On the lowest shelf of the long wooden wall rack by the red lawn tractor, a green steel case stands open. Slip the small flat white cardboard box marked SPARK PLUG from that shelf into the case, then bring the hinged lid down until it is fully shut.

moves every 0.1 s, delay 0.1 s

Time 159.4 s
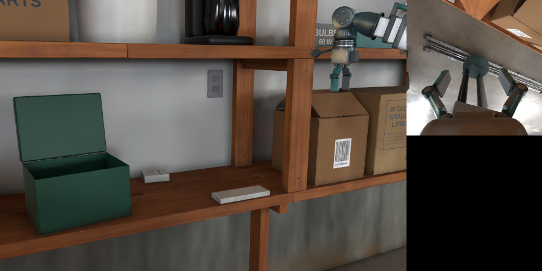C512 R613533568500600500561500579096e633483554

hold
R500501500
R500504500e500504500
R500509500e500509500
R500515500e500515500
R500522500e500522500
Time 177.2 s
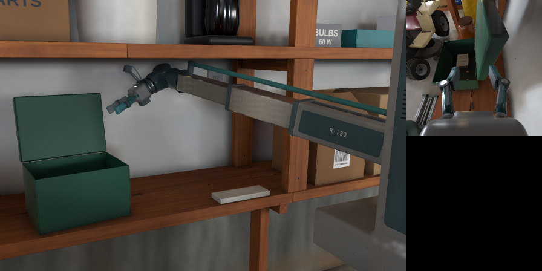C512 R423550583428546448446509584062e483528593

R487486520
R493493511497500504500
R497497504
hold
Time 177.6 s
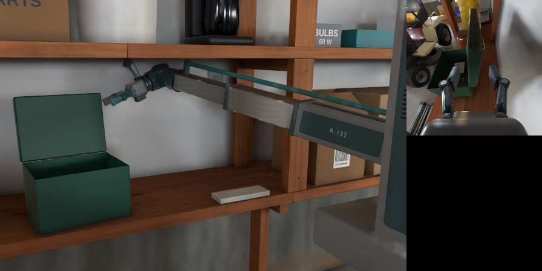C512 R419545589425538446445510583062e479528603

hold
hold
R489500493
R480500485501500500500
R477498474504498504500
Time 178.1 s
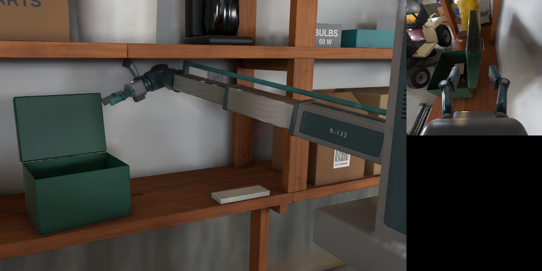C512 R417545589424537446445510583062e479528603

R483497466507496508500
R496496463511493513500
R508497462513491515500
R515500463515490516500
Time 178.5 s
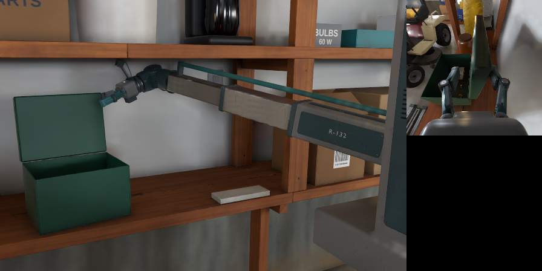C512 R413544577424534445440494580062e475529592

R518502463516489516500
R518506464517488515500
R518508465517488515500
R517511466518487514500
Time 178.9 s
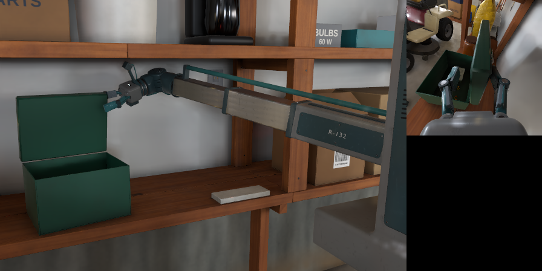C512 R418545566425531442434472570062e479531585

R517513467518488513500
R516516468519488512500
R515518469519488512500
R514521471520488511500
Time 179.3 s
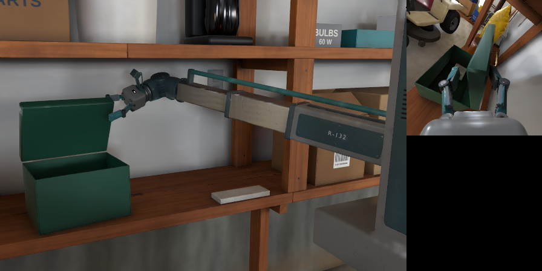C512 R424549555428532438432449553062e484534576

R513523473520488510500
R513525475521488509500
R513526476521489509500
R512527479522489508500
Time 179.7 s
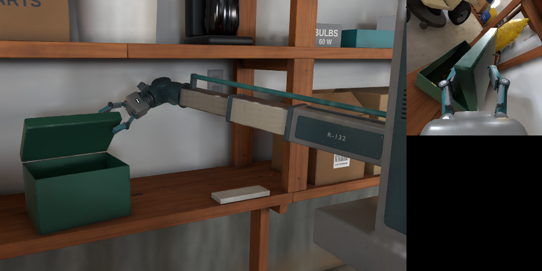C512 R428557547432539437434431529062e486538568

R512528482522490508500
R511528484522490507500
R510529486522491507500
R509528488521492506500
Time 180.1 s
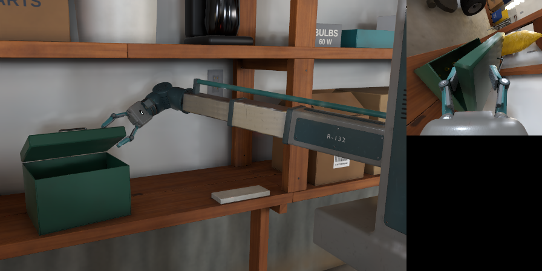C512 R432566540435548440439421503062e489541561

R508525491519494506500
R507520495516496505500
R507514498512497504500
R507508500508498503500
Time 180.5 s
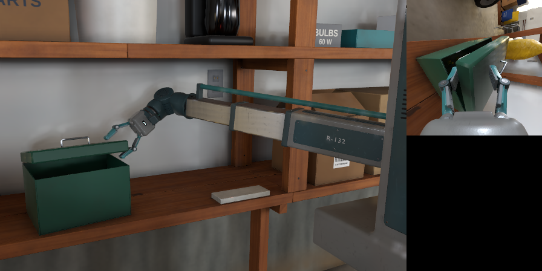C512 R434574538436555447445419483062e491545554

R508503502506499502500
R508502503505500503500
R508504503506500503500
R508506503506500504500
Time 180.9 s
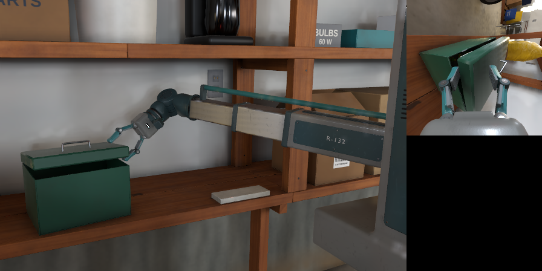C512 R437576538434557450447418476062e494546552

R508506503506500503500
R509504504
R511501506502500501500
R517498510
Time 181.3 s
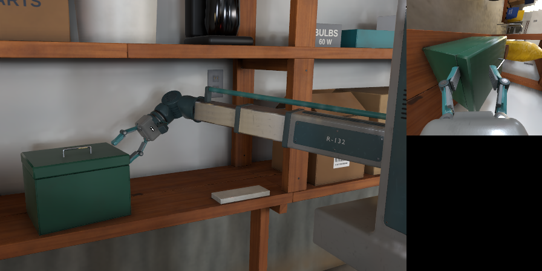C512 R440578540433558454450418471062e499547551

R524494515500500500534
R532488520
R536484523
R531485520
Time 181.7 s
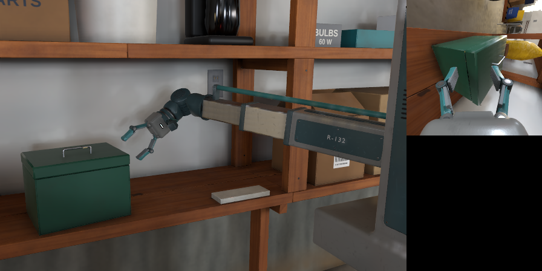C512 R448575544432557454450418471075e504546554

R522490514
R511495507
hold
hold
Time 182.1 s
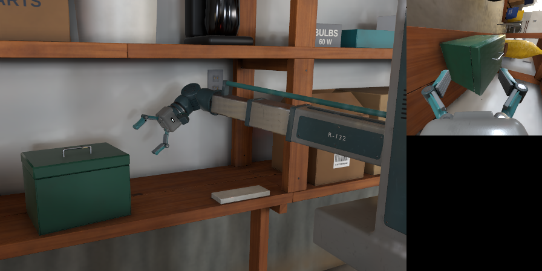C512 R455572549432557454450418471096e512542559

hold
hold
hold
hold
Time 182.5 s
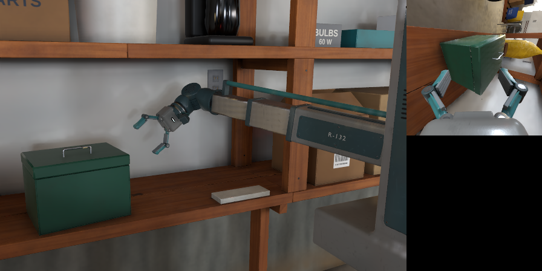C512 R455572549433557454450418471096e512542559

hold
hold
hold
hold
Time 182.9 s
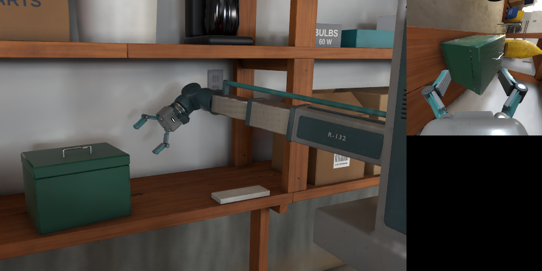C512 R455572549433558454450418471096e512542559

done
